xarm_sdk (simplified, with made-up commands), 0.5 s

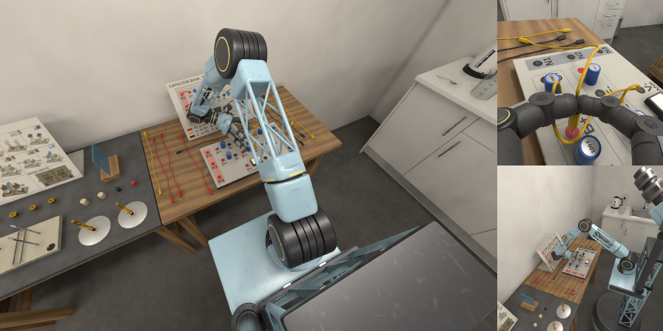R 633 -130 86, -48 -80 -35, -87 48 9, 0, tips 0 -15 158, 30 126 156, 0 5 161, -30 118 162. Base. Camera 5 173 788, 51 -24 -83, -43 -90 0
arm.set_servo_cartesian([633.5, -130.2, 86.2, 165.4, -68.6, -105.0])
arm.set_gripper_position(0)
arm.move_thumb(0.0, -14.9, 158.2)
arm.move_index(30.3, 126.2, 155.6)
arm.move_middle(0.0, 5.2, 161.1)
arm.move_ring(-30.3, 118.3, 162.5)
base.move(0.0, 0.0, 0.0)

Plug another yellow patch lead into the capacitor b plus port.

arm.set_servo_cartesian([631.2, -132.3, 72.3, 166.0, -67.2, -105.6])
arm.move_thumb(0.0, -9.1, 155.0)
arm.move_index(30.3, 125.7, 155.9)
arm.move_middle(0.0, -4.3, 155.3)
arm.move_ring(-30.3, 124.3, 156.8)
